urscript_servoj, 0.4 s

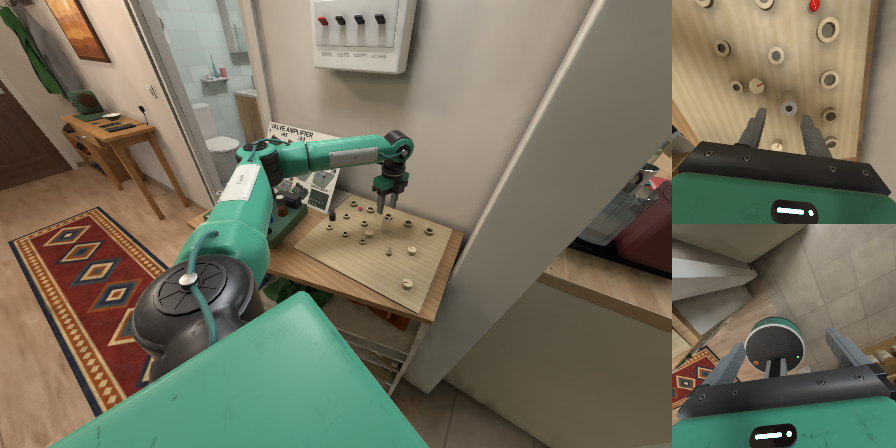R joints 84 38 -61 105 -88 115 -114, 551 -187 250, 0 0 -100, 0 -100 0, 110. L joints 88 62 -86 88 -91 92 -67, 621 448 120, 0 0 -100, 100 -6 0, 48. Torso joints 605. Base. Head 52 40. Camera 109 67 566, 47 60 -64, 79 -62 0
servoj([1.4686, 0.6709, -1.0707, 1.8398, -1.5350, 2.0126, -1.9859]) # right
rq_move(0) # right
servoj([1.5284, 1.0795, -1.4942, 1.5398, -1.5921, 1.6086, -1.1685]) # left
rq_move(144) # left
set_torso([0.605])
set_base([0.000, 0.000, 0.0000])
set_head([0.9063, 0.6970])

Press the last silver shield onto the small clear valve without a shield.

servoj([1.4954, 1.0674, -1.4988, 1.5327, -1.6062, 1.5655, -1.1635]) # left
set_base([0.000, 0.000, -0.0003])
